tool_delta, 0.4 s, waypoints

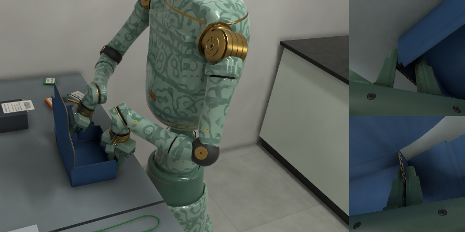R -302 897 1235, -50 85 -18, -34 0 94, 2. L -98 895 1097, -6 100 4, -88 -7 46, 27. Base. Camera 945, 6 52 85, 99 -12 0

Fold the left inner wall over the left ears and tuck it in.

R495500506500497500498 L506496505500500500488 B500500500
